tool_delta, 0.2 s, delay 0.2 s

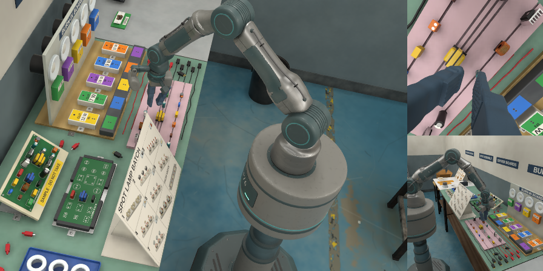R 6 1421 1480, -6 100 -2, -97 -6 -24, 18. Base. Camera 1523, 11 73 68, 99 -15 0

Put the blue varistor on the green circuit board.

R451407498500498530500 B500500500
